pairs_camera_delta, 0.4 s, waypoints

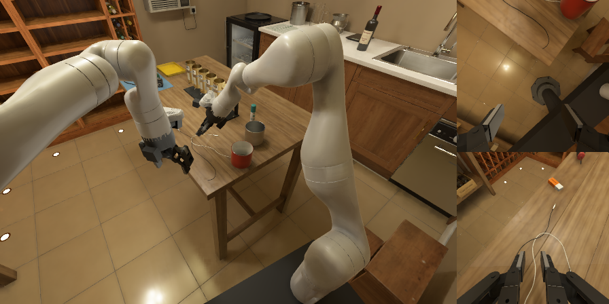R -113 -95 882, -55 45 71, 33 -66 68, 25. L -165 43 608, 8 68 73, 95 17 -27, 85. Camera 650, 0 -71 -70

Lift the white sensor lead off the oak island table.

R: position x=-6 y=+19 z=+21 rotation rx=+0.1 ry=+0.0 rz=+0.1 | L: position x=-14 y=-13 z=+23 rotation rx=+4.3 ry=+0.0 rz=-1.0 grip=-22
